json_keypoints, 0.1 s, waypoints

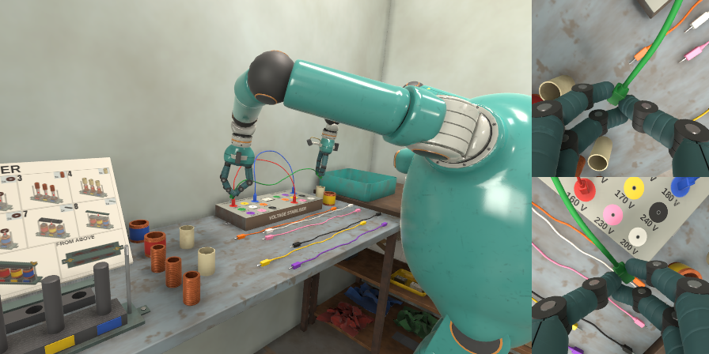R 574 -157 177, 16 0 -99, 67 -73 11, 0, tips 0 -8 144, 12 12 147, -12 -1 142. L 545 312 170, 16 0 -99, -68 -72 -11, 0, tips 0 7 143, 12 -13 147, -12 1 143. Base. Camera -166 860 411, 71 -67 -21, -68 -73 5
{"right": {"points": [554.2, -157.8, 295.8, 566.8, -150.0, 176.3, 580.3, -164.6, 178.5], "thumb": [0.0, -7.7, 143.7], "index": [11.5, 12.5, 147.3], "middle": [-11.5, -1.4, 142.3]}, "left": {"points": [526.5, 311.1, 288.7, 538.4, 304.5, 169.1, 552.0, 319.0, 171.3], "thumb": [0.0, 7.0, 143.1], "index": [11.5, -13.3, 146.8], "middle": [-11.5, 0.9, 142.7]}, "base": [0.0, 0.0, 0.000]}

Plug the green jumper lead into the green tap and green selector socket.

{"right": {"points": [595.8, -168.6, 298.6, 612.1, -137.1, 183.5, 624.1, -153.1, 182.6], "thumb": [0.0, 4.3, 138.7], "index": [11.5, -6.5, 139.3], "middle": [-11.5, -4.4, 141.3]}, "left": {"points": [557.3, 307.6, 291.7, 571.9, 277.6, 176.0, 583.9, 293.5, 175.1], "thumb": [0.0, -2.5, 138.9], "index": [11.5, 3.6, 139.7], "middle": [-11.5, 4.6, 140.7]}}
